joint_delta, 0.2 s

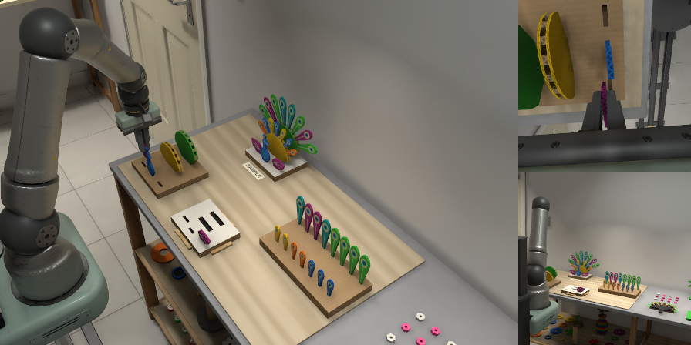R joints -22 22 16 116 -9 43 -46, 399 259 91, 0 0 -100, -100 1 0, 5. Torso joints 463. Camera 12 -855 971, 43 62 -65, 82 -58 0

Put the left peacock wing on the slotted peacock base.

R539479500485513535451501
